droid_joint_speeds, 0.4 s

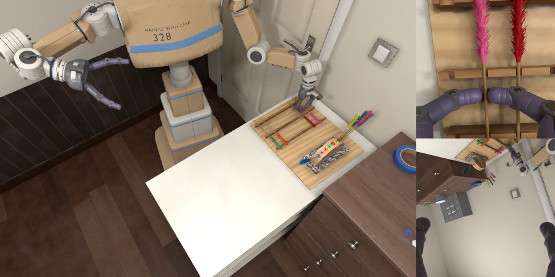R joints 74 67 -29 103 -73 39 6, 404 -251 491, 28 88 -37, -85 41 33, 126, tips 0 -74 146, 0 74 147. L joints 23 12 46 77 -49 -93 105, 396 510 20, 17 4 -98, 24 -97 0, 6, tips 0 11 130, 0 -12 130. Torso joints 585. Base. Camera 1042 -173 1062, -52 15 -84, 33 94 -4

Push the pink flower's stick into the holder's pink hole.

[0.00, 0.00, 0.00, 0.00, 0.00, 0.00, 0.00, 0.00, 0.000, 0.000, 0.000, 0.000, 0.000, 0.000, 0.00, 0.00, 0.00, 0.00, 0.00, 0.00, 0.00, 1.00, 0.000, -0.005, 0.000, 0.000, 0.011, 0.000, 0.000, 0.000, 0.000, 0.000]
